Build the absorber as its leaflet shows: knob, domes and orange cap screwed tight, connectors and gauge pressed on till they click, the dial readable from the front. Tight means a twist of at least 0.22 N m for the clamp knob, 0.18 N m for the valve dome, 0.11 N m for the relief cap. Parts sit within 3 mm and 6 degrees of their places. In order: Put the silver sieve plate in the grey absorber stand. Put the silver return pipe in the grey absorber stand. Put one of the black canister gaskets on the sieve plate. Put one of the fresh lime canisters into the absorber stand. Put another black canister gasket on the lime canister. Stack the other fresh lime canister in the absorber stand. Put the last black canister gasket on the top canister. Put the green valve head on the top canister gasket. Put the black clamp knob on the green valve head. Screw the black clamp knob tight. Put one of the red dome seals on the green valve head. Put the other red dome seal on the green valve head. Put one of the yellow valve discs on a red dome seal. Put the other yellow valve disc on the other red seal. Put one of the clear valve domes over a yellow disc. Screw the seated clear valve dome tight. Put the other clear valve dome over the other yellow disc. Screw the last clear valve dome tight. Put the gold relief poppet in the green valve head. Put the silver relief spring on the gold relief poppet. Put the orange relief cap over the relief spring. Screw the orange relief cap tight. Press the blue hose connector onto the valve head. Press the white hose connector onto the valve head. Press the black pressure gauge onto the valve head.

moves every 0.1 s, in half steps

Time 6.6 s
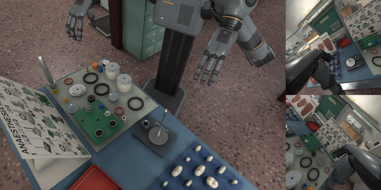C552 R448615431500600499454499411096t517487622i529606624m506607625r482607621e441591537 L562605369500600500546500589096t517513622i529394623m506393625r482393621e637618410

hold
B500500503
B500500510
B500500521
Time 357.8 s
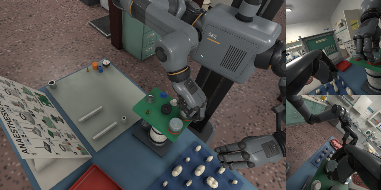C552 R546623337499600501565501424034t516523623i526574625m506573625r487540562e492576435 L566625303445582516578544546000t515462623i524451624m506450624r487449621e672656338

R501500502500592500500i499492498r500500497 Li500497500
R501500502498594501500 Li500497500
R501500502498596501500t502513497r500501497 Li500497500
R500500500500600500500e523466465 Li500497500
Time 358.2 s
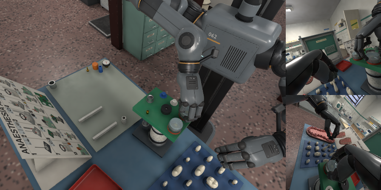C552 R546623337500600501509501400034t516523623i526573625m506572625r487540560e495569437 L566626303445582516578544546000t515462623i524451624m506450624r487449621e672656338

R500500500500602500500 Li500498500
R500500500501602502500r500501498
R497500499501602502500e552464427
R497500499501600502500 Li500497500
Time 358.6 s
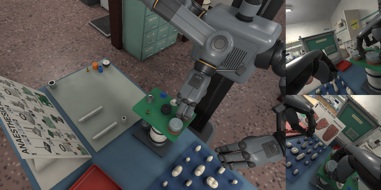C552 R547623337500600500438500422034t517522623i526573625m506572625r487542557e504562424 L566625303445582516577544546000t515462623i524451624m506450624r487449621e672656338

R497500499501600502500 Li500497500
R496500500500600500500t500508499i500496500m500497499e562484431 Li500497500
R496500500503600501500t500501500i500501500m500501500e574472441 Li500497500
R496500502503578501500t500500499i500502500e575460462 Li500497500
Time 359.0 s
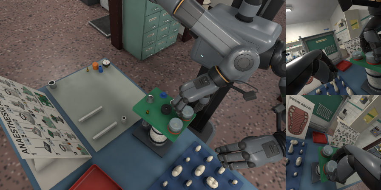C552 R547623337500600500401500486034t517520624i526572625m506571625r487542556e518557409 L566626303445582516577544546000t515462623i524451624m506450624r487449621e672656338

R498500501501538502500t500500499i500503500m500503500e548468489 Li500497500
Rt500499500i500503500m500503500 Li500497500
R496500500500502500500t501499500i500503500m500503500 Li500497500
R497502499499482498500t501494500i501508500m500508500r500499504e494494512 Li500497500
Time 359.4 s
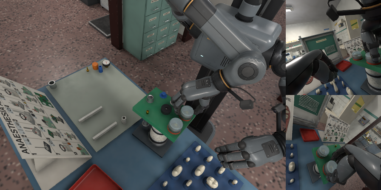C552 R546623337500600500401500513042t516517623i526575625m506574625r487542556e524553407 L566625303445582516578544546000t515462623i524451624m506450624r487449621e672656338

R500502500499442498500t501494500i500505500r500498506 Li500497500
R501500502500412500500t501494500r500498508 Li500497500
R502500504500402500500t500498500 Li500497500
R502498504499400498500r500500504 Li500497500
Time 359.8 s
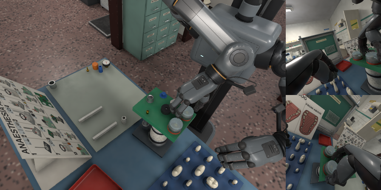C552 R546623337499600501409500459053t517511623i527580625m506581625r487540564e514553417 L566625303445582516578544546000t515462623i524451624m506450624r487449621e672656338

R503500501499400498500t499501500i500501500 Li500497500
R502502499499400498500i500502500r500500502 Li500498500
R502500499498400496500i500501500r500500501
R502502495499400498500t500501500e457538560 Li500497500
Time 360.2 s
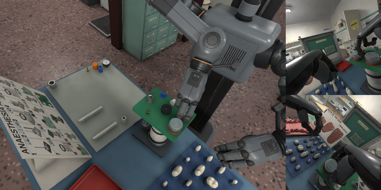C552 R546623338499600500461500408050t517512623i527581625m506576624r487540566e501561433 L566625304445582516578544545000t515462623i524451624m506450624r487449621e672656338

R501504493501402497500m500507501 Li500497500
R500502496501404497500m500506500 Li500497500
R497500499499410498500m500501500 Li500497500
R498498501499412498500e479548492 Li500497500
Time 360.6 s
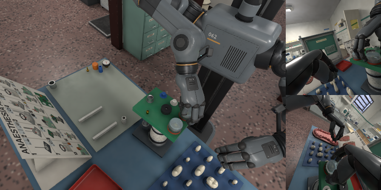C552 R546623337499600500531501405053t517512623i527581625m506583625r487540567e495568439 L566626303445582516577544546000t515462623i524451624m506450624r487449621e672656338

R500498500501412497500e477566471 Li500497500
R499500498501408497500m500499500 Li500497500
R498500496501404497500 Li500497500
R500500500501400497500t500502500i500498500m500498500 Li500497500
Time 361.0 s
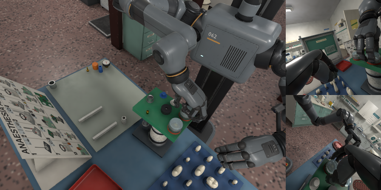C552 R546623337499600500585501447052t517513623i527581625m506581625r487540567e492581430 L566626303445582516577544546000t515462623i524451624m506450624r487449621e672655338

R501500502502402499500t500505500i500495500m500495500e522536419 Li500497500
R502498499502404499500m500495500 Li500497500
R504498498502438499500t500505500i500495500m500495500 Li500498500
R503500501502476499500t500504500i500495500m500495500
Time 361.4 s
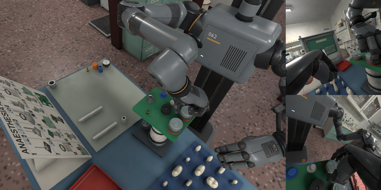C552 R546623337500600499600500507043t517517623i526576625m506576625r487540567e497587415 L566626303445582516577544546000t515462623i524451624m506450624r487449621e672655338

Ri500495500m500495500
Rt500503500i500495500m500495500 Li500497500
Rt500504500i500501500m500500499 Li500497500
R497500499501506502500m500500499 Li500497500
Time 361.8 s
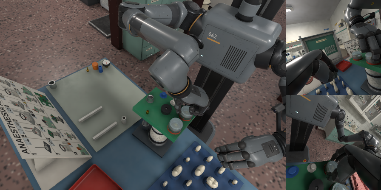C552 R546623337500600500600500510037t517520624i526573625m506574625r487540567e497587415 L566625303445582516577544546000t515462623i524451624m506450624r487449621e672655338

R498500501501538502500i500497500m500497499e486486531 Li500497500
R501500502500574500500t501507499i499493499m500493499r500500498 Li500497500
R501500502500592500500t501511498i499490498m500491498r500500497e475468578 Li500497500
R499500503500596500500 Li500497500
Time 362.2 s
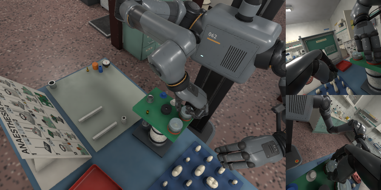C552 R546623337499600500593501464035t516522623i526573625m506573625r487540565e493583425 L566626303445582516578544546000t515462623i524451624m506450624r487449621e672656338

R499500503499596498500m500493498r500500497 Li500497500
R498500501499596498500r500500497e502446561 Li500497500
R499500503500596500500t502511498 Li500497500
R499500503500594500500r500500497 Li500497500
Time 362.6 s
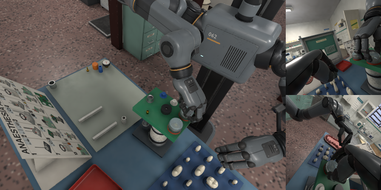C552 R547623337499600501547501412034t516522623i526573625m506572624r487540561e494572438 L566625303445582516577544546000t515462623i524451624m506450624r487449621e672656338

R499500503500594500500 Li500497500
R499500503498594501500 Li500497500
R498500501498564501500r500501498 Li500497500
R498500501498526501500 Li500497500
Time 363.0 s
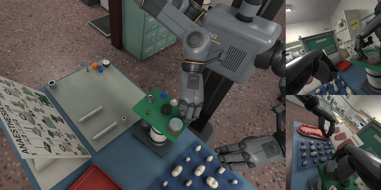C552 R547623337500600500488500401034t515522623i526572624m506572624r487540559e496567436 L566626303445582516577544546000t515462623i524451624m506450624r487449621e672656338

Li500498500
R496500502500502500500t504511498r500501499
R496500502500504500500t504512497
R496500502500538500500t505520495i499488498m500489497r500501499 Li500497500
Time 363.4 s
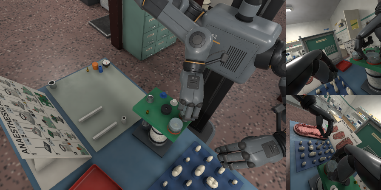C552 R547623337500600500485500401034t515522623i526572624m506572624r487541558e497566436 L566626303445582516578544546000t515462623i524451624m506450624r487449621e672656338

R496500502502578499500t505524493i499486497m500488496r500501499e530470455 Li500497500
R498500501501566502500t505524493i499484496m500486496 Li500497500
R495500503501530502500 Li500497500
Ri499486497 Li500497500
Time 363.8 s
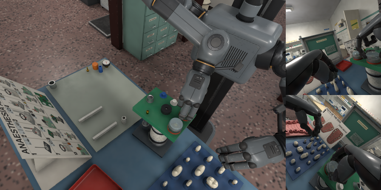C552 R548623337499600500450499414032t513523623i526571624m506573625r486543557e501562429 L567626303444582516577544546000t515462623i524451624m506450624r487449621e672656338

R491500504t509525493i499487497 Li500497500
Rt507521495i499489497m500488496 Li500497500
R491502504502506499500t503509499i500495499m500495499 L497500504i500497500
Rt499500500i500501500m500501500 Li500497500
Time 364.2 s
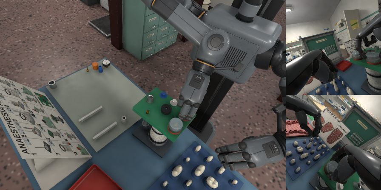C552 R548623337500600499450499414033t514523623i526571625m506572625r486543557e501562429 L567626303445582516577544546000t515462623i524451624m506450624r487449621e672656338

Rt500499500m500502500 Li500497500
R491502504t500498500i500502500m500502500 L496500502i500497500
Rt500498500i500502500m500503500 Li500497500
Rt500495500i500504500m500505500 Li500497500
Rt502491500i501510500m500512499r500499505 Li500497500
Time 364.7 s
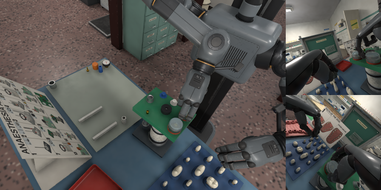C552 R548623337500600500449499414041t513518623i526576625m506575625r486543557e501562429 L567626303444582516577544546000t515462623i524451624m506450624r487449621e672656338

Ri501508499m500513498 Li500497500
Rt503494500i501505499m500513498r500499505 Li500498500
Ri500501500m500513499r500499505
Rm500513500r500499505
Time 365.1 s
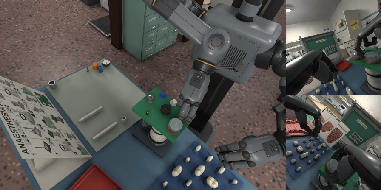C552 R548623338500600500448500414054t516511623i527582624m506580623r487541564e501562429 L567625304444582516577544546000t515462623i524451624m506450624r487449621e672656338

R488500497 Li500497500
R488494497m500512500 Li500497500
R489484496m500512500 Li500497500
R491470495 Li500497500
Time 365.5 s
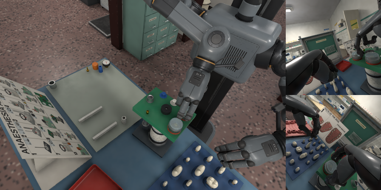C552 R547620338500600500447500415058t516511623i527582625m506588624r487541566e501562429 L566625304445582516578544546000t515462623i524451624m506450624r487449621e672656338

R494460496m500508501 Li500497500
R499462498m500502501 L501500497i500497500
R504470500m500493501 L504498500i500497500
R503484501m500491500 Li500497500
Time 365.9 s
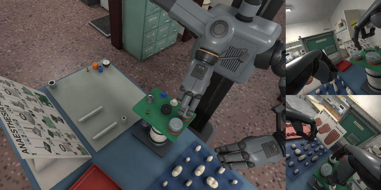C552 R547613337500600500447500415059t516511623i527582625m506589625r487541566e502559431 L566625303445582516578544546000t515462623i524451624m506450624r487449621e672656338

Rm500492500 Li500497500
L497500499i500497500
Li500497500
Li500497500
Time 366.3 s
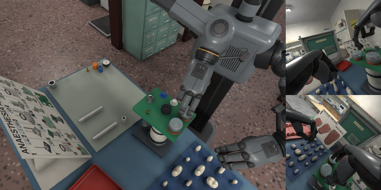C552 R546613337500600500447500415056t516511623i527582625m506583625r487541566e502559431 L566626303445582516578544546000t515462623i524451624m506450624r487449621e672656338

Rt500499501i500503501m500497499 L501500502i500497500
Rt500492501i501509501m500484492 Li500497500
Rt500484500i501514501m500468476 Li500497500
Rt501481499i502518499m500466460 Li500498500
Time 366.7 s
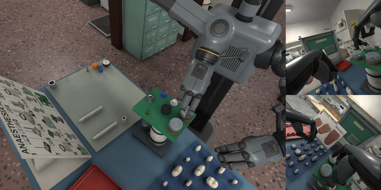C552 R547613337500600500447500415059t516503624i528591626m506566616r487541566e502559431 L566626303445582516578544546000t515462623i524451624m506450624r487449621e672656338

Rt500484497m500478460
Ri501508498
Rt500496499m500499490 Li500497500
Rm500499497 Li500497500
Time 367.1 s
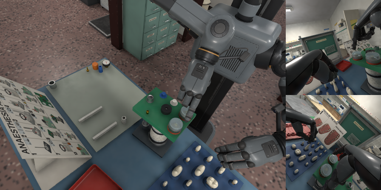C552 R547613337500600500447500415071t516488622i529605624m506544576r487541566e502559431 L566626303445582516578544546000t515462623i524451624m506450624r487449621e672656338

Li500497500
Li500497500
R500490500 Li500497500
R498478501t500508502i500499501 Li500497500
R489466505t500513502i499493501 Li500497500
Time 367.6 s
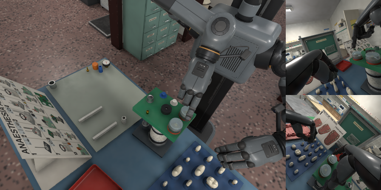C552 R547612337500600500447500415071t517487622i529605624m506544575r487541566e503559431 L566626303445582516578544546000t515462623i524451624m506450624r487449621e672656338

R475462512500496500500t500517501i499488501e497490532 Li500497500
R449480522498492501500t500513500i499490500 Li500497500
R421508535498490501500t500511500i499492499 Li500497500
R407524542500488500500t500512500i499493499 Li500497500
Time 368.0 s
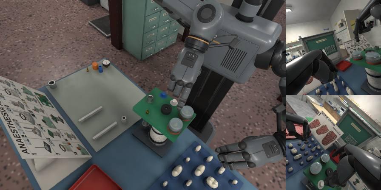C552 R536607342500600499452499412045t517506623i528592625m506544575r487541566e499561442 L567626303444582516577544546000t515462623i524451624m506450624r487449621e672656338

R407528542500488500500t500515500i499489500 Li500497500
R411528542500490500500t500514500i499488500e484532587 Li500497500
R412528544500490500500i499488500e494528585 Li500497500
R415528549500488500500t500506500i499488500e500530584 Li500497500
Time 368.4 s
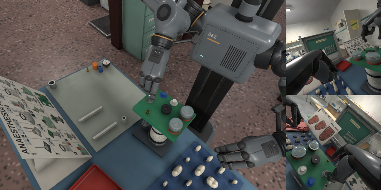C552 R516613351500600499459499409023t517521624i526578625m506544575r487541566e495568461 L566626303445582516578544546000t515462623i524451624m506450624r487449621e672656338

R415530554498488501500t500506500i499488500e506530583 Li500498500
R419534558498488501500t500499500i500497500m500500499
R423534561500488500500t501508498i499490498m500500498r500500499
R427536565500488500500t500502500i500496500m500500499r500500501 Li500497500
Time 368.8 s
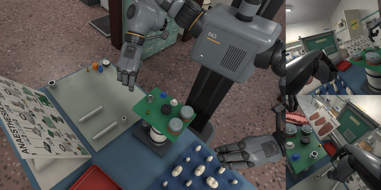C552 R500620362500600498467498406016t517525624i526569625m506544575r487541566e498574478 L566626303445582516578544546000t515462623i524451624m506450624r487449621e672655338

R432536567499488498500t500506499i499492499r500499500 Li500497500
R436536570500490500500t499497501i500502501m500500501r500500501 Li500497500
R435538573500490500500t500499500i500501500 Li500497500
R437538574500488500500 Li500497500
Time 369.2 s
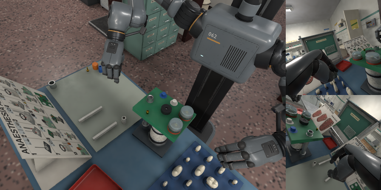C552 R483629379500600497477497403010t517527623i525565625m506544575r487540567e504578493 L566626303445582516578544546000t515462623i524451624m506450624r487449621e672655338

R437538574500488500500 Li500497500
R437538574500488500500 Li500497500
R437538574500488500500e521512526 Li500497500
R437538572500488500500e517512521 Li500497500
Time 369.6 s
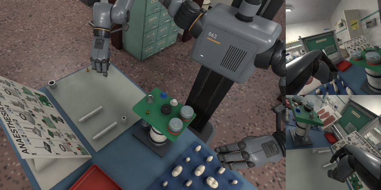C552 R470637395501600497485497401010t517527623i525565625m506544575r487540567e510580500 L566626303445582516578544546000t515462623i524451624m506450624r487449621e672656338

R437538572500488500500e510508513 Li500497500
R437540574500488500500e506506508 Li500497500
R437540574500488500500 Li500497500
R436538575500488500500 Li500497500
